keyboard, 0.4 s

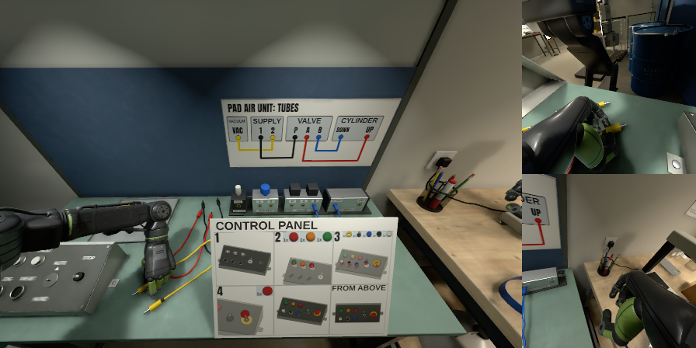R 504 269 246, -21 96 20, 71 1 70, 11, tips 17 28 106, 17 66 107, 6 44 74, -10 40 66, -21 39 60. L -335 579 208, -36 88 -32, -65 1 76, 1, tips 18 -34 106, 18 -57 108, 6 -44 68, -10 -40 61, -21 -40 55. Base. Head 0 37. Camera 577, 0 60 80, 100 0 0

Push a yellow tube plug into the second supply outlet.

R> a1 L> d5 r58 w10 i1 e8 j1 x1 thumb 0 -1 0 index 0 1 0 middle 0 0 -4 ring 0 -1 -3 little -1 0 -2
